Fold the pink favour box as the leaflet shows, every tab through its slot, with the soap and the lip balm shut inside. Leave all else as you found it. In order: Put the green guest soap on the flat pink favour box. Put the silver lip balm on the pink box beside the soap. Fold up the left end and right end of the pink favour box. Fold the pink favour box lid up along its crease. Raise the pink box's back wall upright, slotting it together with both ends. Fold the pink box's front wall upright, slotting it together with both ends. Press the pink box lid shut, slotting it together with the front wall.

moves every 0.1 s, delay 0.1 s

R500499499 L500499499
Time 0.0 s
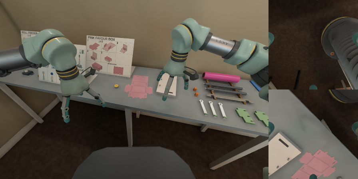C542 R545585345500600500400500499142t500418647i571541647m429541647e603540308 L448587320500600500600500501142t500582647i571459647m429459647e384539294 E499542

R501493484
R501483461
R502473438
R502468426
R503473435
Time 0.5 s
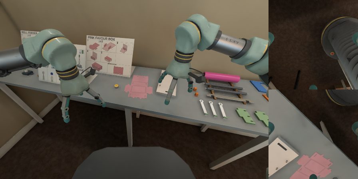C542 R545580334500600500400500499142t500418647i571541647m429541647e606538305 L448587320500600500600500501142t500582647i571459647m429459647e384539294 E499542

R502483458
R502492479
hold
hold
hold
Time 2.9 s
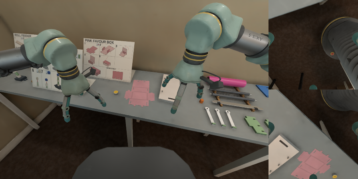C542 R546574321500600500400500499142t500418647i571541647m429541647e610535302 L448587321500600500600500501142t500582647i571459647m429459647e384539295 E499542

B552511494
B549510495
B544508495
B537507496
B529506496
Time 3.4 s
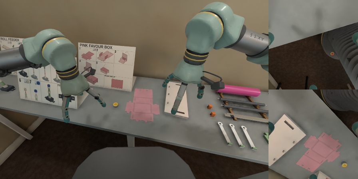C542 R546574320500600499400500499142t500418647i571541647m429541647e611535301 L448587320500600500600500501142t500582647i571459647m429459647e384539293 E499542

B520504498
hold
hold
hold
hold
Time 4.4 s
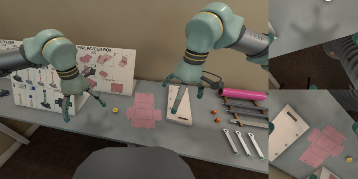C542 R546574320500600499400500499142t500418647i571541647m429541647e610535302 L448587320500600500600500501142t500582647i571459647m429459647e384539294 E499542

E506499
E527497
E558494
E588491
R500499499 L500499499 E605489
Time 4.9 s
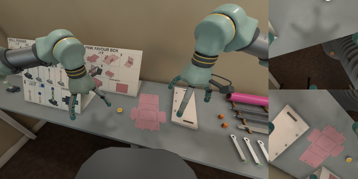C541 R554574316500600500400500508142t500418647i571541647m429541647e617535291 L457587325500600500600500492142t500582647i571459647m429459647e391539304 E505541

E600489
E575492
hold
hold
hold
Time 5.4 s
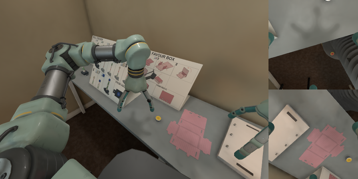C539 R588575283500600500414500551142t500418647i571541647m429541647e633536234 L505588334500600500586500449142t500582647i571459647m429459647e436540345 E531538

hold
hold
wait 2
L497473500
L494448500
L492426501
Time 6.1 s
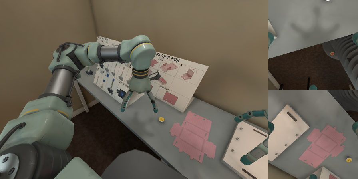C539 R589576281500600500415500553142t500418647i571541647m429541647e634536231 L507587334500600500585500447142t500582647i571459647m429459647e439539346 E532538

L491418500
L491415500
L491414500
L491414500
L491418499
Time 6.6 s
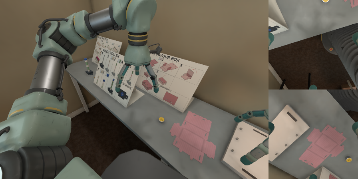C539 R589575281500600500415500553142t500418647i571541647m429541647e634536231 L504557335500600500585500447142t500582647i571459647m429459647e437520340 E532538

L493440498
L496464498
hold
hold
hold
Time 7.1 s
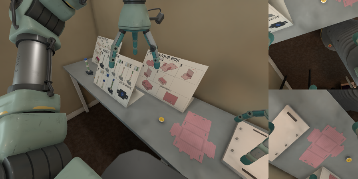C538 R589576281500600500415500553142t500418647i571541647m429541647e634537231 L502536335500600500585500447142t500582647i571459647m429459647e438506332 E532538

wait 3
L499499498
hold
hold
E499499
E486499
E463498
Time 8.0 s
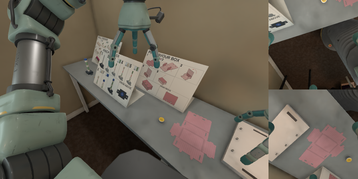C538 R589576281500600500415500553142t500418647i571541647m429541647e634537231 L501536335500600500585500447142t500582647i571459647m429459647e437505331 E532538

E431498
E400497
E373496
E353495
L500498498 E341494
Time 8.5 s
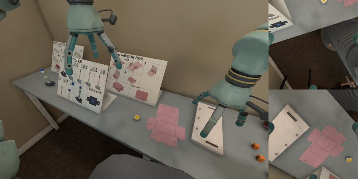C538 R563576310500600500402500518142t500418647i571541647m429541647e623537279 L462536327500600500598500482142t500582647i571459647m429459647e404506301 E511537

E338494
E344495
E359495
E383496
E413497
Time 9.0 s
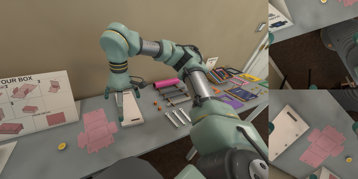C536 R481577328500600500420500440142t500418647i571541647m429541647e544538351 L400537264500600500580500560142t500582647i571459647m429459647e381506203 E463536

E447498
hold
hold
hold
hold
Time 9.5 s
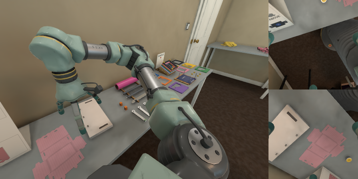C535 R451577316500600500442500418142t500418647i571541647m429541647e504538358 L393537232500600500558500582142t500582647i571459647m429459647e393507168 E445535

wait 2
E502500
E515502
E542505
E576509
E608513
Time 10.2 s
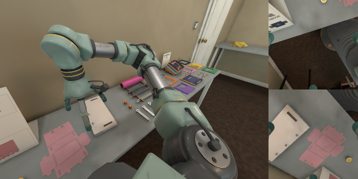C536 R460577321500600500435500424142t500418647i571541647m429541647e516538357 L394537242500600500565500576142t500582647i571459647m429459647e388506178 E450536

E631516
E641517
E636517
E618514
E587511
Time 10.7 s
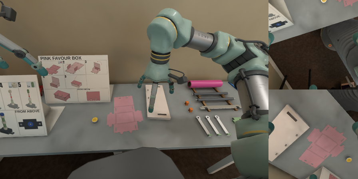C541 R529575327500600500402500482142t500418647i571541647m429541647e596536319 L428535306500600500598500518142t500582647i571459647m429459647e383504261 E489540

hold
hold
hold
hold
hold
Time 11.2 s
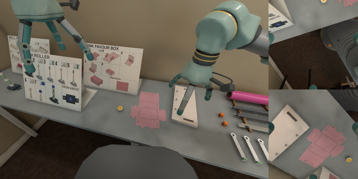C542 R551574318500600500400500505142t500418647i571541647m429541647e615535295 L449534322500600500600500495142t500582647i571459647m429459647e395504288 E503542

hold
L500499499
B500501500
B501507498
B501516495
B502527491
B503537489
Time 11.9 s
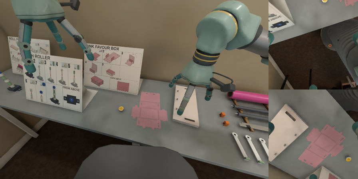C542 R551574318499600500400499505142t500418647i571541647m429541647e614535295 L449534322499600500600501495142t500582647i571459647m429459647e394504287 E503542

B504547486
B504554484
B505560482
B506564481
B506567480
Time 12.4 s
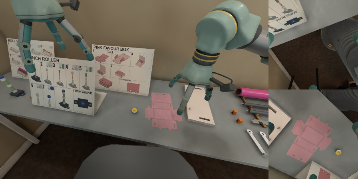C542 R551574318500600500400500505142t500418647i571541647m429541647e617535296 L449534322500600500600500495142t500582647i571459647m429459647e397504287 E503542

B506568479
B506567479
B506565480
B505561482
B504556483
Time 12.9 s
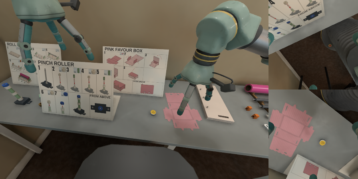C542 R552574318500600500400500505142t500418647i571541647m429541647e618535296 L449534322500600500600500495142t500582647i571459647m429459647e398504287 E503542

B504549485
B504541488
B503531491
B501521493
B500510496
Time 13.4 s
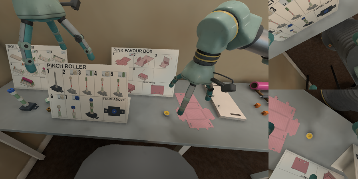C543 R552574318500600500400500505142t500418647i571541647m429541647e617535295 L449534322500600500600500495142t500582647i571459647m429459647e397503287 E503542

B500506498
B499510497
B497521494
B496532491
B496542488
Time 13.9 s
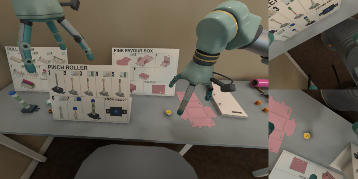C543 R551574318499600500400499505142t500418647i571541647m429541647e614535295 L448534322499600500600501495142t500582647i571459647m429459647e394504287 E503542

B495550485
B494556483
B494561481
B493565480
B493567480
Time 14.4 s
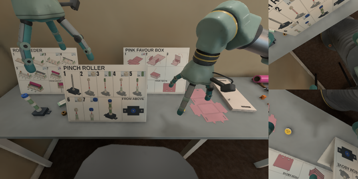C542 R551574318500600500400500505142t500418647i571541647m429541647e617535296 L449534322500600500600500495142t500582647i571459647m429459647e397504287 E503542

B493568480
B493567480
B493563481
B494558482
B495553484
